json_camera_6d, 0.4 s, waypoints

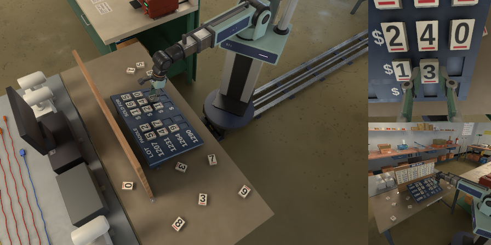R -160 -140 1281, -26 64 72, -53 -72 45, 33. Base. Camera 1100, 0 -53 -85
{"arm": {"position": [-0.160, -0.140, 1.281], "rotation": [-0.806, 0.268, -0.528, -0.533, -0.718, 0.448], "gripper": 0.033}, "base": [0.000, 0.000, 0.000]}

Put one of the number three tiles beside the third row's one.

{"arm": {"position": [-0.163, -0.132, 1.290], "rotation": [-0.810, 0.267, -0.522, -0.526, -0.725, 0.445], "gripper": 0.048}, "base": [0.000, 0.000, 0.000]}
